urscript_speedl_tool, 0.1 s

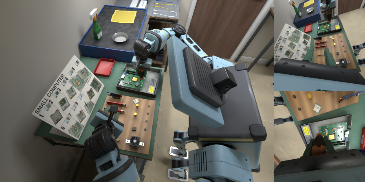R 33 740 667, 1 100 -1, -97 2 23, 33. L -104 586 310, 1 59 81, 81 47 -34, 35. Base. Camera 911, 0 81 59, 100 0 0

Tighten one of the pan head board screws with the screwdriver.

speedl(in_tool([0.001, 0.001, 0.018, 0.00, 0.00, 0.00]), a=5) # right
rq_move(255) # right
speedl(in_tool([0.000, 0.000, 0.000, 0.00, 0.00, 0.00]), a=5) # left
rq_move(175) # left
set_base([0.000, 0.000, 0.00])
